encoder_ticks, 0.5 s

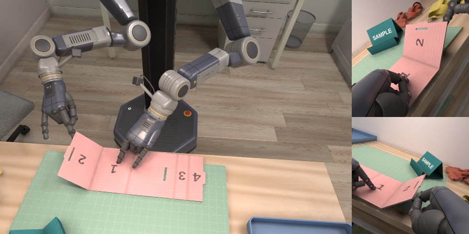R joints -49 41 93 100 11 -84 -49, 517 -170 61, 15 42 -89, 97 9 21, 0, tips 26 81 92, 20 107 124, 5 40 64, -10 38 59, -38 124 85. L joints 30 43 -75 79 38 -46 18, 557 6 10, 3 -21 -98, -88 46 -13, 0, tips 26 -81 92, 21 -110 123, 5 -41 64, -10 -37 59, -28 -103 103. Torso joints 546. Base. Camera 986 139 675, -65 -2 -76, -8 100 4
1485,2518,3106,3191,2176,1090,1493,0,26,81,92,20,107,124,5,40,64,-10,38,59,-38,124,85,2386,2536,1190,2948,2482,1519,2258,0,26,-81,92,21,-110,123,5,-41,64,-10,-37,59,-28,-103,103,546,0,0,2048

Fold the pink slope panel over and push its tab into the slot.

1526,2475,3146,3112,2240,1133,1416,0,26,82,91,21,106,124,5,40,63,-10,38,59,-38,124,85,2365,2577,1197,2922,2553,1508,2206,0,25,-82,91,21,-106,124,5,-41,64,-10,-38,59,-28,-104,102,546,0,0,2048
